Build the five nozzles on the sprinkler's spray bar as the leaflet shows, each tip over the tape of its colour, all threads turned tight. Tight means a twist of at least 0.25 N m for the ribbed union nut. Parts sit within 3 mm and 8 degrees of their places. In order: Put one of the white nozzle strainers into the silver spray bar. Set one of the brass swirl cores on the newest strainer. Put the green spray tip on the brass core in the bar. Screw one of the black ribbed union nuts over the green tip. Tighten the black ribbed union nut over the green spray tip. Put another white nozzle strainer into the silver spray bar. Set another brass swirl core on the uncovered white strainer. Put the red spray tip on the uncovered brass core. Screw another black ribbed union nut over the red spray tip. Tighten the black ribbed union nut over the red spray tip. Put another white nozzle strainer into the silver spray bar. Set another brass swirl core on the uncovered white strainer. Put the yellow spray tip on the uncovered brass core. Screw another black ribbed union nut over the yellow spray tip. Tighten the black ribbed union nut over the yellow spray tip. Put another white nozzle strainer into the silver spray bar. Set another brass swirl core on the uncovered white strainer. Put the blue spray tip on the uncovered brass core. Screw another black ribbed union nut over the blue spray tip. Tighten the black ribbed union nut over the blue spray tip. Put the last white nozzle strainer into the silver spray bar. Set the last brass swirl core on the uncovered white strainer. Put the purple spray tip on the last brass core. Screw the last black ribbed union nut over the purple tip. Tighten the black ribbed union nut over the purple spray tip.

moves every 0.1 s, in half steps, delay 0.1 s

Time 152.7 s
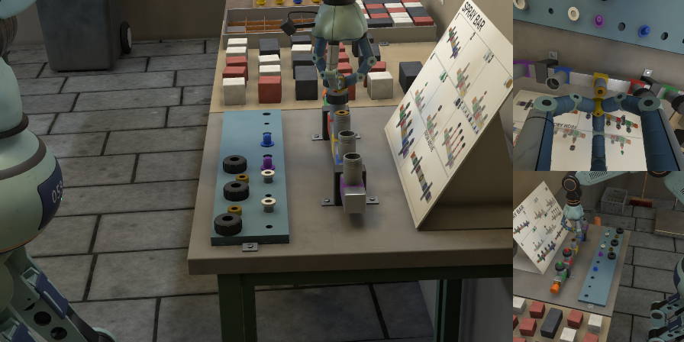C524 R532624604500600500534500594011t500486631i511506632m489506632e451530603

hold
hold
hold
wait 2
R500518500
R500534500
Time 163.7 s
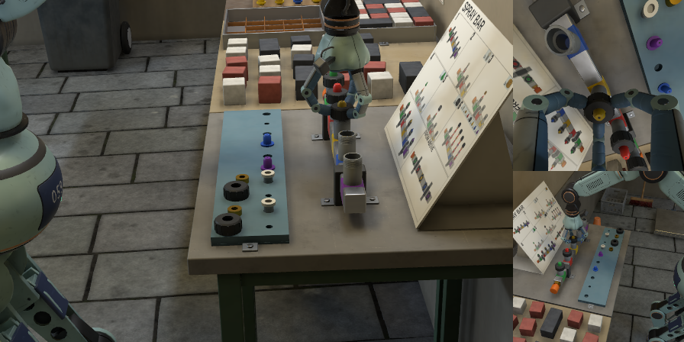C524 R533637604500600500454500589037t500474632i523514632m477514632e455535603

R500500500502604501500t500506497i492495495m507495496
R500500500502604501500t500507497i491494495m509494496
R500500500502606501500t500508496i490494494m509494495
R500500500501606502500
R500500500501606502500
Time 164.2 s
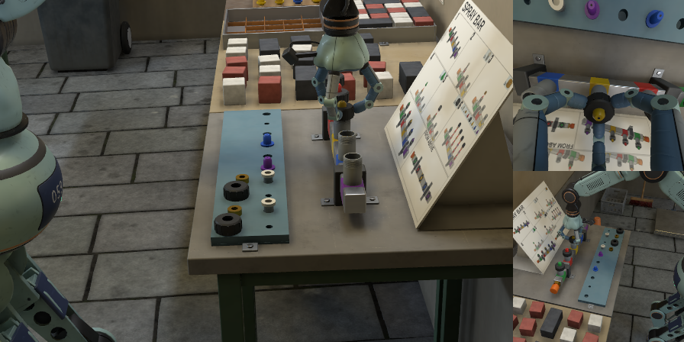C524 R533637604500600500549500587037t500474632i523514632m477514632e455535603

R500500500500606500500
R499500502500606500500
R499500502502604501500
R500500500502606501500
R500500500502608501500
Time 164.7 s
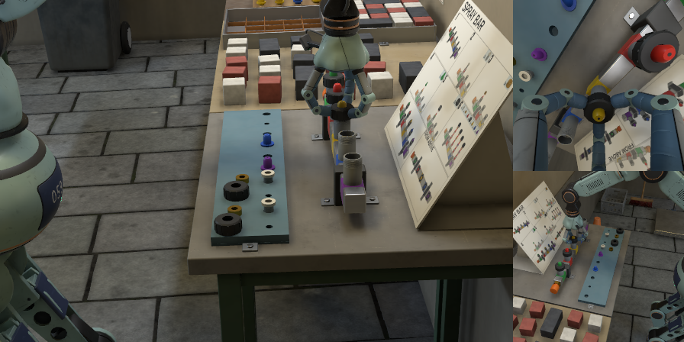C524 R533637604500600500600500507036t500474632i523514632m478514632e455535603

R502500501500608500500
R502500501500604500500
R502500501501604498500
R502500501501606498500
R502500501502604501500
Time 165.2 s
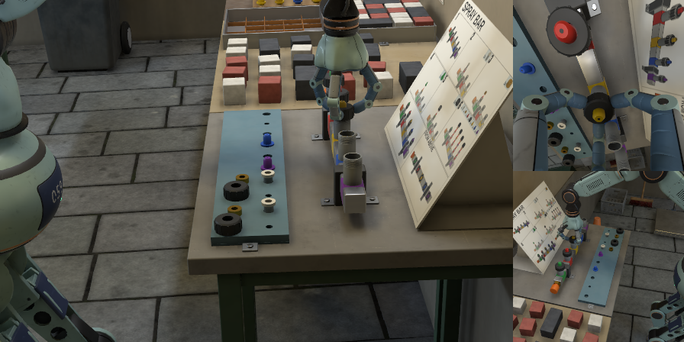C524 R533638605500600500559500419036t500474632i523514632m478513631e455535603

R502500501502604501500
R502500501500604500500
R500500500500606500500
R501500498500608500500
R501500498500606500500
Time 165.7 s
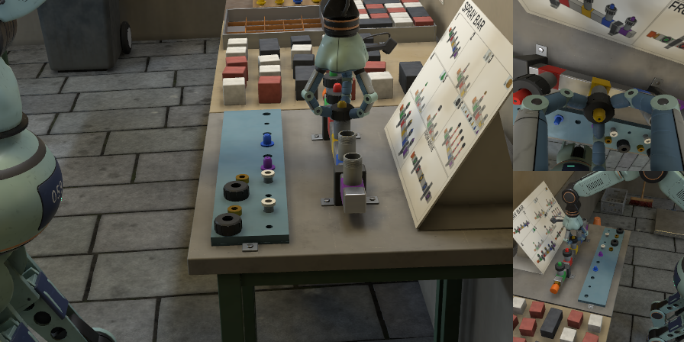C524 R533638605500600501465501406036t500474632i523514632m478514631e455535603

R501500498500606500500
R501500498500604500500
R500500500500598500500
R500500500500564500500
hold
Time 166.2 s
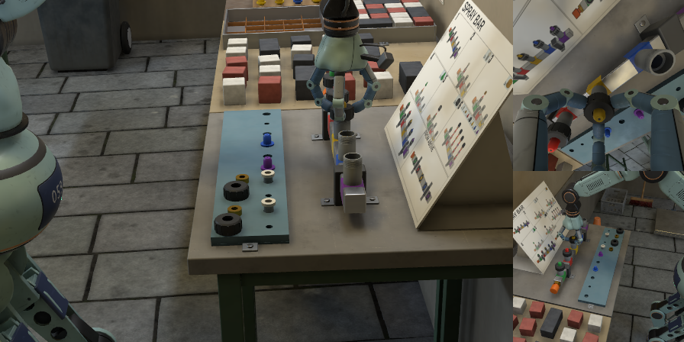C524 R533638605501600500404501473036t500474632i523514632m477514631e455535603

Rt500506497i491495495m507494497
Rt500505498i493496496m505495498
Rt500504498i495497497m504496498
R500500500499492502500t500501499i498499499m502499499
R500500500499484502500t500499500i501500500m500501500
R500500500498480499500t500497500i503501500m498502500
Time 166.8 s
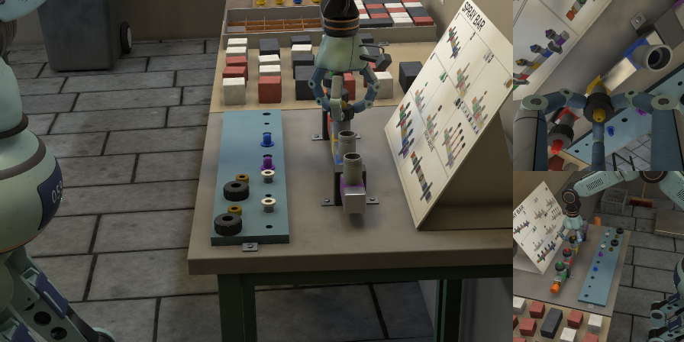C524 R533638605500600500404500473038t500474632i523514632m476513632e455535603

R500500500498470499500t500496500i503501500m497502500
R500500500500438500500
R500500500500408500500m499501500
R500500500500396500500i501501500m499500500
R500500500500392500500t500499500m499500500
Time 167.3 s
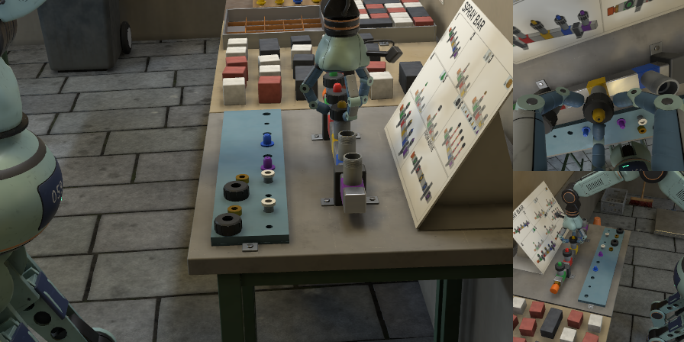C524 R533638605500600500433500426045t500470632i526515632m474516632e455535603

R500500500500392500500t500499500
R500500500500394500500t500499501
R500500500500394500500
R500500500501392498500
R500500500501392498500
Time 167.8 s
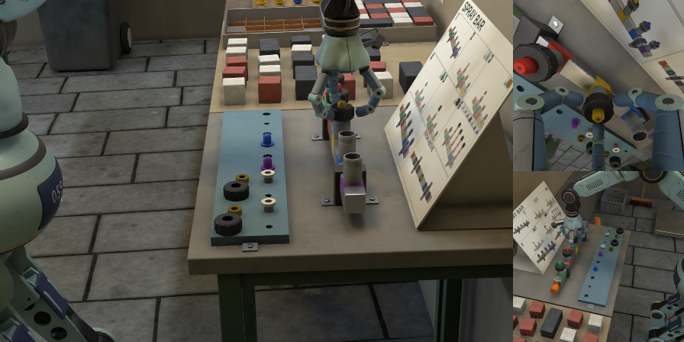C524 R533638605500600500528500404047t500468633i527516632m473515632e455536603

R500500500498392499500
R500500500498392499500
R500500500500394500500
R501500498500392500500
R501500498500394500500
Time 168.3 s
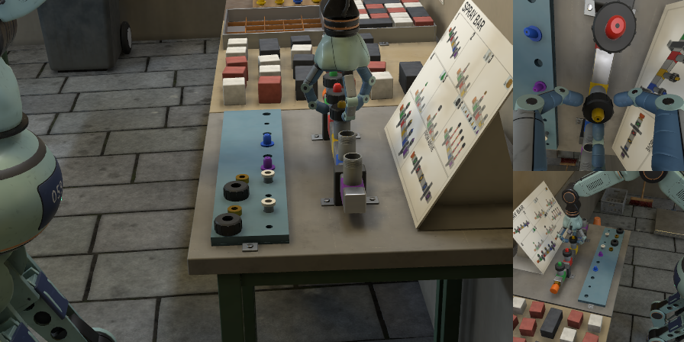C524 R533638605500600500596500474047t500468633i527516632m473515632e455535603

R500500500498394499500
R500500500498392499500
R500500500500392500500
R500500500500394500500
R500500500500394500500
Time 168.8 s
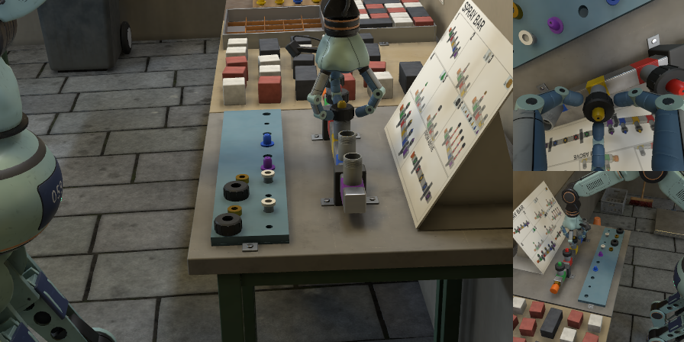C524 R533638604500600500573500568047t500468633i527516632m473515632e455535603

R500500500498392499500
R500500500498392499500
R499500502500392500500
R500500500500392500500
R498500499500392500500
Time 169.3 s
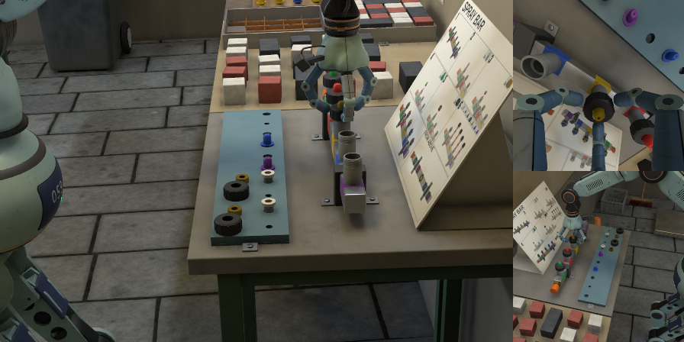C524 R533638605500600500481500598047t500468633i527516632m473515632e455535603

R500500500498394499500
R500500500499392498500
R500500500500392500500
R500500500500400500500
R500502500500438500500
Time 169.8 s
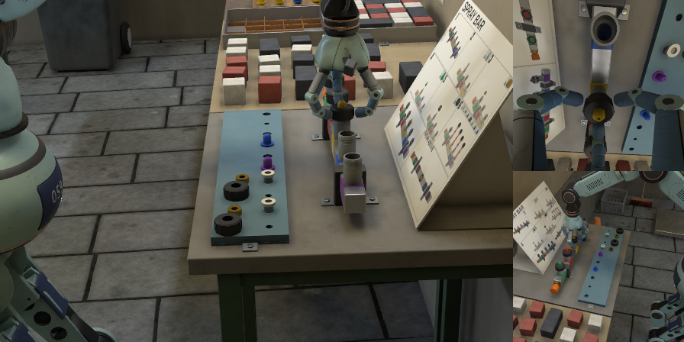C524 R533638604500600500407500536047t500468633i527516632m473515632e455535603

R500500500500478500500
hold
hold
R500500500500504500500t500504500i496497500m504498500
R500500500500516500500
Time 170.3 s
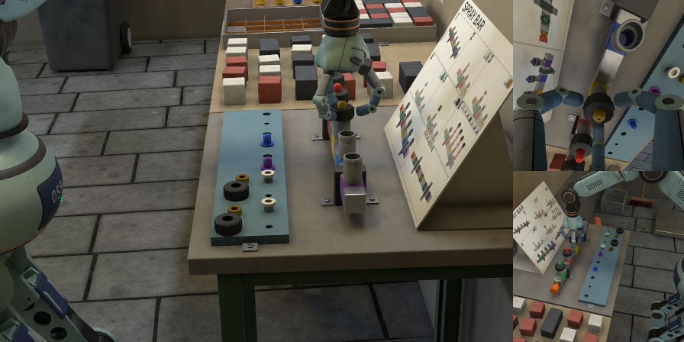C524 R533638604500600500402500518047t500468633i527516632m473515632e455535603

R500500500500552500500i496497500
R500500500500590500500t500506500i496498500
R500500500500606500500i500501500m499500500
R500500500500610500500t500502499i497499499m503498499
R500502500502610501500t500504497i492496496m508495496
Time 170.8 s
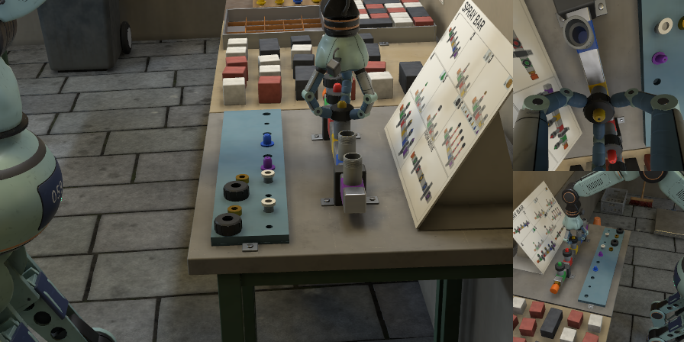C524 R533638604500600500436500576040t500474633i524514633m475515633e455535603

R499502502502610501500t500507496i488493493m512492494
R500500500500612500500t500507496i488494493
R500500500500610500500t500507496
R500500500502610501500
R502500501502608501500
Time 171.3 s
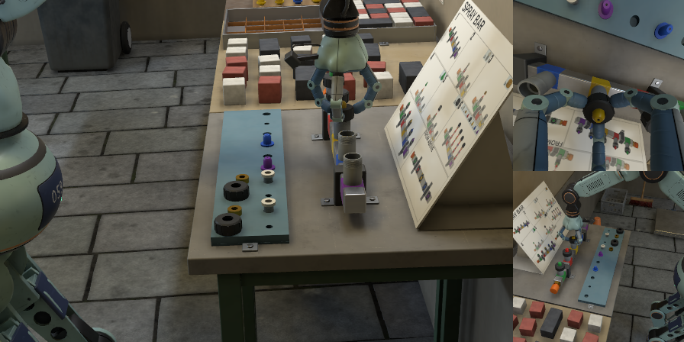C524 R533638604500600500534500594037t500474632i523513632m477514632e455535603

R502500501500610500500
R500500500500612500500
R500500500502610501500
R501500498502608501500
R502500499502612501500
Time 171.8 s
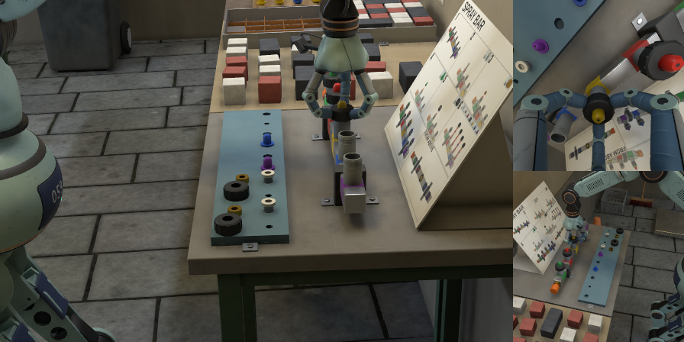C524 R533638605500600500598500519037t500474632i523512632m477514632e455535603

R502500499502612501500
R501500498500612500500
R501500498500610500500
R500500500502610501500
R501500498502610501500
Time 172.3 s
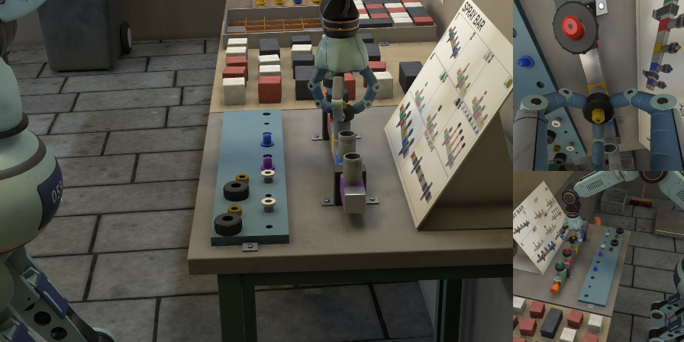C524 R533638605500600500566500425037t500473632i523512632m477513632e455535603

R501500498500610500500
R500498500500610500500
R500498500500610500500
R501500498500610500500
R500500500500612500500i489496495m510495495
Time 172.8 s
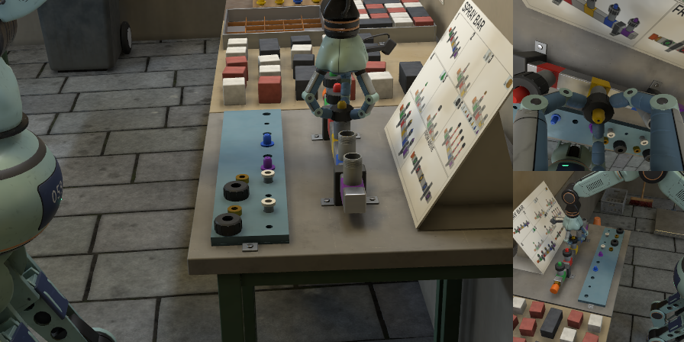C524 R533638605500600500469500405037t500473632i523512632m477513632e455536603

R500500500500612500500
R500500500500610500500
R500500500500602500500
R500498500500564500500
R500498500500524500500
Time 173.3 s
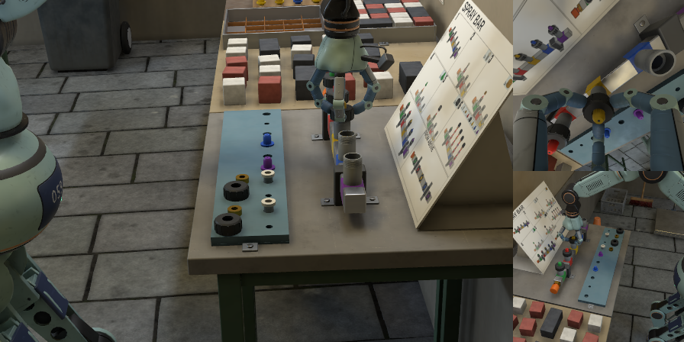C524 R533638605500600500404500473037t500473632i523513632m477513632e455536603

hold
hold
hold
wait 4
R500498500500492500500t500504498i494498497m506498497
R500498500500484500500t500499500i499500500m501500500
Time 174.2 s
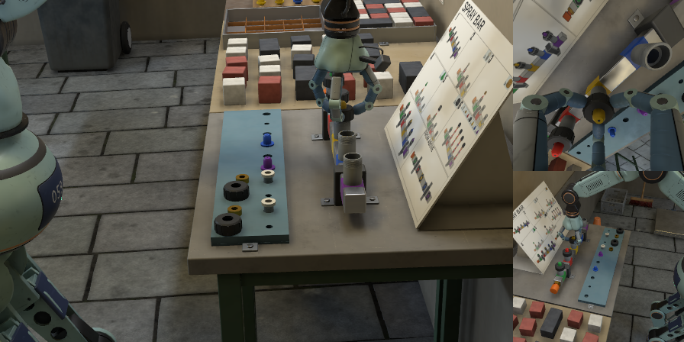C524 R533638605500600500403500476037t500474632i523513632m477513632e455536603

R500498500501478498500t500498500i502501500m499501500
R500498500501468498500t500496500i504501500m497502500
R500500500500438500500
R500500500500410500500i502501500
R500500500500396500500t500499500i501501500
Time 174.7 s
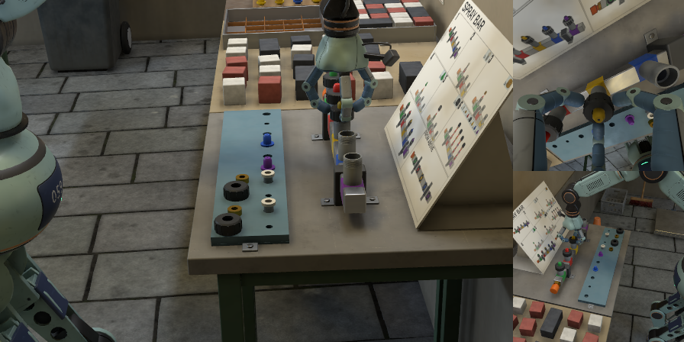C524 R533638605500600500420500440045t500470632i527514633m474515632e455535603

R500500500498392499500t500499500i501501500
R500502500498392499500
R500500500500392500500
R500500500500392500500
R500500500500392500500
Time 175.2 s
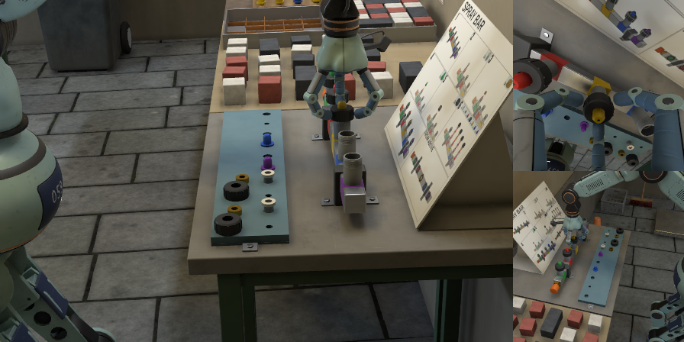C524 R533638605500600500508500400047t500469632i528515633m473516632e455535603

R500500500500392500500
R500500500500394500500
R500500500500392500500
R500500500498390499500
R500500500498392499500
